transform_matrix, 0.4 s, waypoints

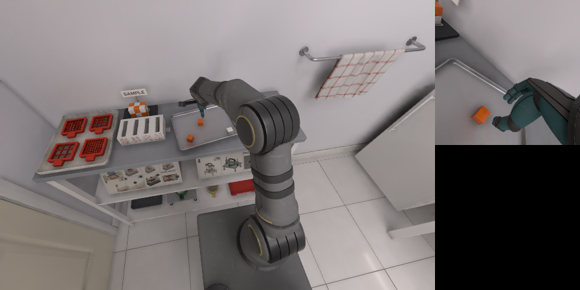R 584 107 72, 0 0 -100, 99 -15 0, 38, tips 13 14 104, 17 64 105, 4 65 106. Base. Camera 12 146 596, 58 -11 -81, -18 -98 0
matrix: 0.152 0.988 0.000 0.584 0.988 -0.152 -0.001 0.107 -0.002 0.000 -1.000 0.072; gripper: 0.038; thumb: 0.013 0.014 0.104; index: 0.017 0.064 0.105; middle: 0.004 0.065 0.106
base: 0.000 0.000 0.000

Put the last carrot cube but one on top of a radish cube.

matrix: 0.170 0.986 0.000 0.574 0.986 -0.170 -0.002 0.125 -0.002 0.000 -1.000 0.067; thumb: 0.012 0.013 0.104; index: 0.017 0.065 0.105; middle: 0.004 0.065 0.105
